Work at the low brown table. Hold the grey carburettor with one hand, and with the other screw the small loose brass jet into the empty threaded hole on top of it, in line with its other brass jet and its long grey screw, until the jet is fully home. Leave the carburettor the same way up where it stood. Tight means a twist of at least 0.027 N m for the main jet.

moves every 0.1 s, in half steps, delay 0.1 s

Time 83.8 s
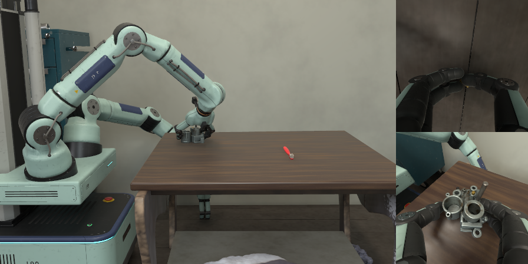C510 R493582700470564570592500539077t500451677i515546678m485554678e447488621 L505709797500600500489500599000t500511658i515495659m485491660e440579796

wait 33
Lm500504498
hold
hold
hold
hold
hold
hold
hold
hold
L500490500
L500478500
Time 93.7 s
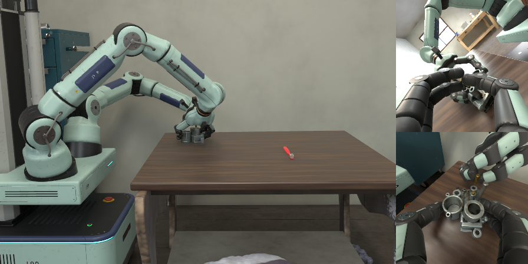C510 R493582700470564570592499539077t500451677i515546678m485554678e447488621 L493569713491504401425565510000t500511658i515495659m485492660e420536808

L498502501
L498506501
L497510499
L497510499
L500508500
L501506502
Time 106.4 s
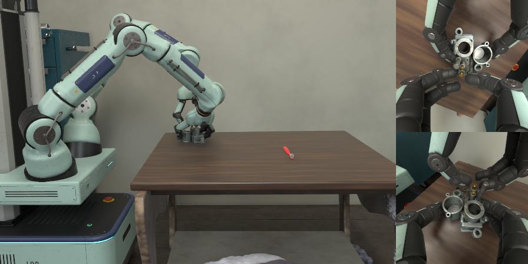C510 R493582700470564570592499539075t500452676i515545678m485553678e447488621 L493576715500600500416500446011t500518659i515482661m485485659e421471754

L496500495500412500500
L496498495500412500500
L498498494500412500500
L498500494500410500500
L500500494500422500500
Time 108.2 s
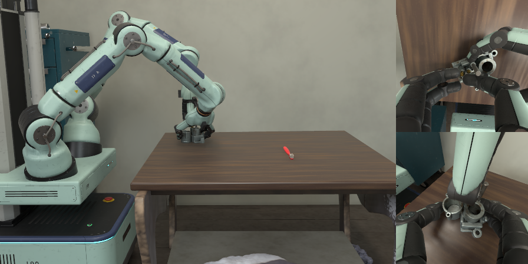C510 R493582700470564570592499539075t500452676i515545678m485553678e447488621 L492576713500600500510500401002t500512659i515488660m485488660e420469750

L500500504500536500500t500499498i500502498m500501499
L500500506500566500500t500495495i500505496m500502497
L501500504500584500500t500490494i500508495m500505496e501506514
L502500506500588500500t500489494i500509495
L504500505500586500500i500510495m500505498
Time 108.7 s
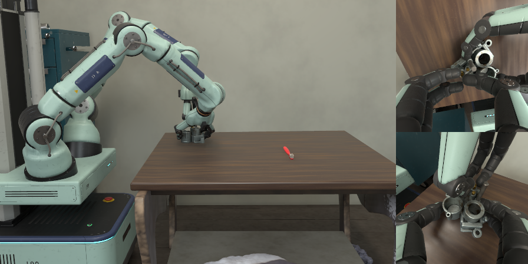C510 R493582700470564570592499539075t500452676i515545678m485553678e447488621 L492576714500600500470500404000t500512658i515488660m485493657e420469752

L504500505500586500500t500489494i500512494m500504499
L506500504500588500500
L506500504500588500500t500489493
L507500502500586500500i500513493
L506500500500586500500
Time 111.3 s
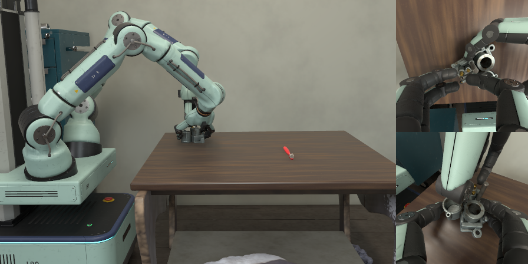C510 R493582700470564571592499539075t500452676i515545678m485553678e447488621 L492576713500600500500500400013t500519659i515482660m485484660e420469751

L499500498500486500500
hold
L500500500
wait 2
L500500500498500501500t500498500i500502500m500502500
Lt500495500i500505500m500505500
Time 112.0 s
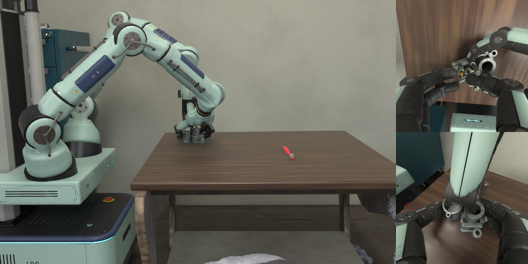C510 R493582700470564570592499539075t500452676i515545678m485553678e447488621 L492576713500600500511500401013t500519659i515482660m485483660e420469750

L501500502t500495500
L501500502500502500500t500496500i500505500m500505500
Lt500496500i500505500m500505500
L500498500500508500500t500496500i500505500m500505500
L501498502500536500500t500501500i500505500m500505500
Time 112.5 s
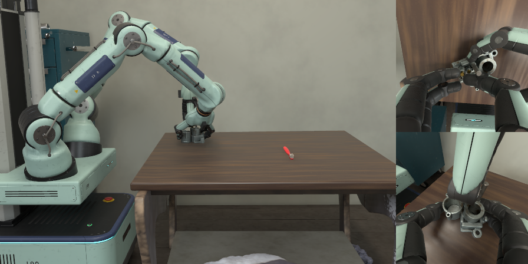C510 R493582700470564570592499539075t500452676i515545678m485553678e447488621 L492576714500600499510499401002t500513659i515488660m485489660e420469751

L501500504500568500500t500498498i500502499m500501499
L501502504500584500500t500494495i500505496m500503497
L501500504500586500500t500489493i500508494m500505496
L504500505500586500500m500505496
L504500505500588500500t500489494i500511494m500505498
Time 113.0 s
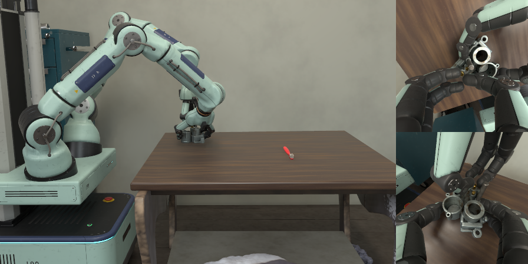C510 R493582700470564570592499539075t500452676i515545678m485553678e447488621 L492576714500600500456500410000t500512658i515489660m485494658e420470752

L506500504499588498500i500512494e504508516
L506500504499588498500
L505500502500586500500t500489493i500513493m500503499
L507500502500586500500
L506500500500576500500
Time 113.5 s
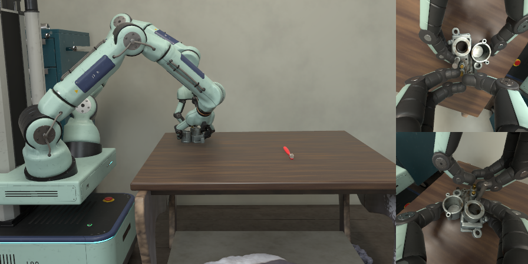C510 R493582700470564571592500539075t500452676i515545678m485553678e447488621 L493576715500600500405500468000t500511659i515488661m485498656e421471755

L504500500500546500500
L502500499
L500500500500502500500
hold
Lt500490494
Lt500495497i500506497m500501499
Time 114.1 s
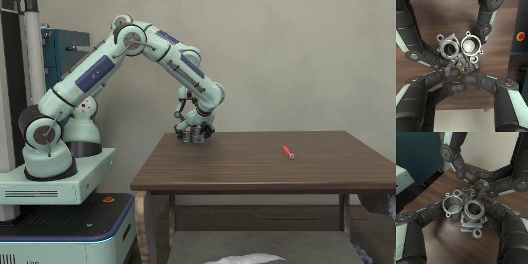C510 R493582700470564571592499539075t500452676i515545678m485553678e447488621 L494576716500600500400500503000t500511659i515488661m485498657e422472756

Lt500501500i500500501m500499500
L500500500500498500500i500499500
L500500500500496500500t500501500m500499500
L499500498500474500500t500501500i500498500m500498500
L497500497500440500500t500505500i500495500m500491502
L493500498500418500500t500507500i500494499m500488503
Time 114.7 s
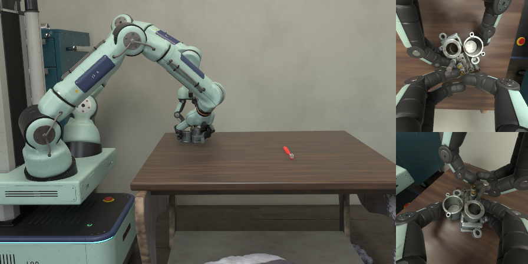C510 R493582700470564571592499539075t500452676i515545678m485553678e447487621 L494576715500600499401500490000t500512659i515487661m485496657e422472755

L493500498500412500500i500496499m500489503
L495500498500412500500i500499499e496496495
L495500498500410500500t500501500m500496501
L494500496500410500500
L496498495500412500500
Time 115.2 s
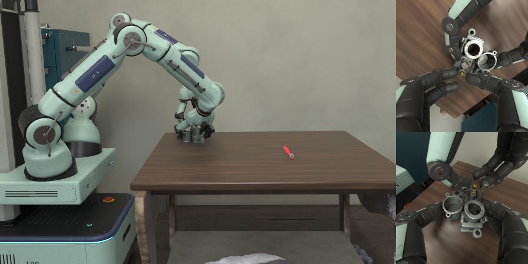C510 R493582700470564570592499539075t500452676i515545678m485553678e447488621 L492576715500600500438500422013t500519659i515483660m485484660e421470753

L498498494500412500500
L500500494500410500500
L500500494500422500500
L499500498500452500500
L500500500500480500500
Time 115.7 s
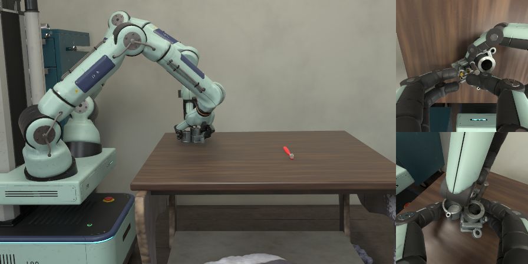C510 R493582700470564570592499539075t500452676i515545678m485553678e447488621 L492576713500600500506500400014t500519659i515483660m485483660e420469750

hold
L499500498
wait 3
Lt500496500i500503500m500503500
Lt500494500i500505500m500505500
Li500505500m500505500
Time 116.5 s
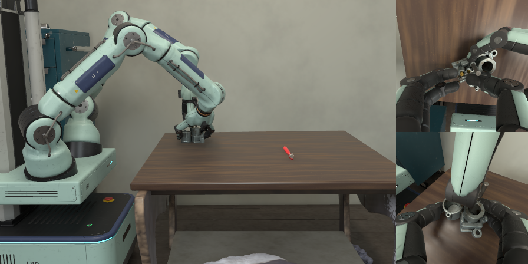C510 R493582700470564570592499539075t500452676i515545678m485553678e447488621 L492576713500600500511500401011t500517659i515484660m485484660e420469750

L500498500501502502500t500495500i500505500m500505500
Lt500496500i500505500m500505500
L500500500500508500500t500496500i500505500m500505500
L501500502500536500500t500499498i500502499m500501499
L501502504500566500500t500495496i500505497m500503498e503508514
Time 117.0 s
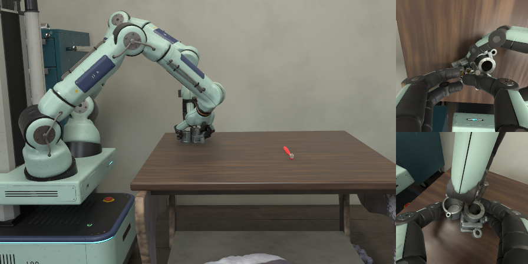C510 R493582700470564570592499539075t500452676i515545678m485553678e447488621 L492575713500600500505500400000t500512660i515489661m485492660e420469750

L502502506500584500500t500492493i500509494m500505496
L502500506498588501500t500490493i500510494m500506496
L504500505500588500500t500489493i500512494m500506497
L504500505500586500500
L505500502500588500500
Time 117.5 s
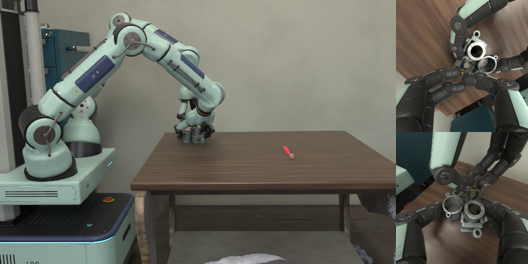C510 R493582700470564570592499539074t500452676i515545678m485553678e447488621 L492576715500600500436500423000t500511659i515488661m485497656e421470753

L505500502498588501500i500513493m500503499
L507500502500588500500
L506500500500586500500
L506500500500576500500
L504500499500546500500e506508510
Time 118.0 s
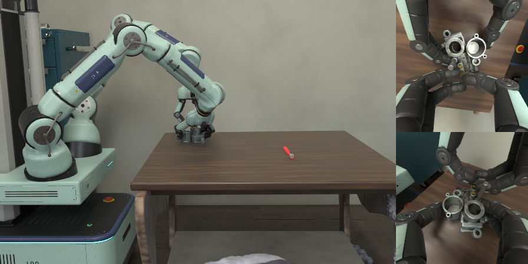C510 R493582700470564570592499539075t500452676i515545678m485553678e447488621 L494576716500600500401500490000t500511659i515488661m485498656e422472755

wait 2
Lt500490494i500512494
Lt500495498i500506498m500501500
Lt500501500i500500501m500499500
L499500498500490500500i500499500
L497502499500460500500
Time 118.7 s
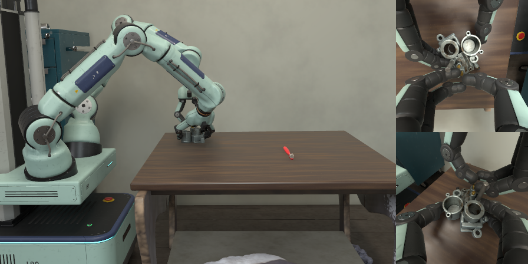C510 R493582700470564570592499539075t500452676i515545678m485553678e447488621 L494575715500600500400500503000t500511659i515488661m485497657e423473756

L496500500500430500500t500501500i500498500m500499500
L496500500500414500500t500504500i500495500m500491502
L495500498500412500500t500507500i500493499m500488502
L494500496500412500500i500496499m500488502
L494498496500410500500t500503500m500493502
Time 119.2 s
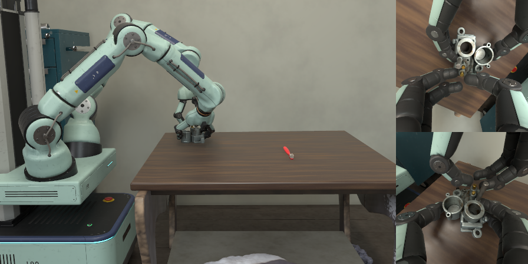C510 R493582700470564570592499539075t500452676i515545678m485553678e447488621 L493576715500600500423500436011t500518659i515482660m485487659e421471753

L494500496500410500500i500501500
L496500495500412500500m500498501
L498500494500412500500
L500498494500412500500e500498496
L499500496500430500500
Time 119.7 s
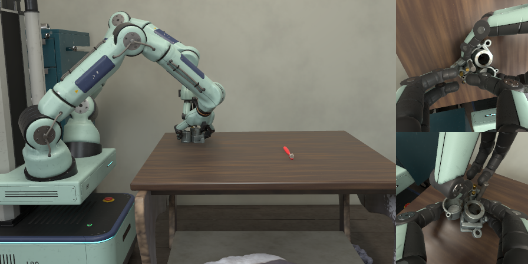C510 R493582700470564571592499539075t500452676i515545678m485553678e447488621 L492576714500600500485500401013t500518659i515483660m485483660e420469751

L499500498500462500500
L499500498500486500500
hold
hold
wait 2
Lt500497500i500502500m500502500
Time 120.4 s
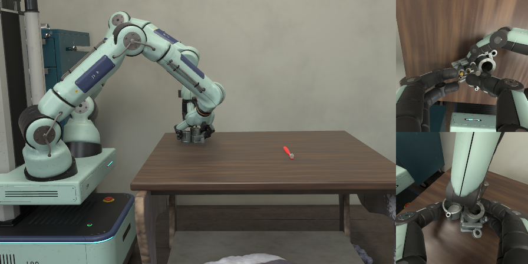C510 R493582700470564571592499539075t500452676i515545678m485553678e447488621 L492576713500600500511500401013t500518659i515483660m485483660e420469751

L500500500502502499500t500495500i500505500m500505500
Lt500495500i500505500
Lt500496500i500505500m500505500
Lt500496500i500505500m500505500
L501500502499508498500t500496500i500505500m500505500
L501500502499536498500t500496500i500500499m500505500
